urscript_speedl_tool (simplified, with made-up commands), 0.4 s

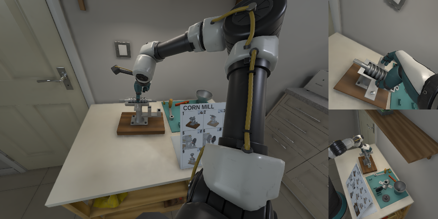R -108 338 526, -12 99 4, -11 -6 99, 58, tips 15 9 124, 24 82 126, 6 82 125, -10 40 65, -22 40 58. Base. Head -52 34. Camera 549, 5 62 78, 100 -8 0

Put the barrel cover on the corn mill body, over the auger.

speedl(in_tool([-0.019, 0.031, -0.085, -0.05, 0.03, 0.19]), a=5)
rq_move(105)
set_thumb([0.000, 0.000, 0.000])
set_index([0.000, 0.000, 0.000])
set_middle([0.000, 0.000, 0.000])
set_ring([0.000, 0.000, 0.000])
set_little([0.001, -0.003, 0.004])
set_base([0.000, 0.000, 0.000])
set_head([0.00, 0.00])
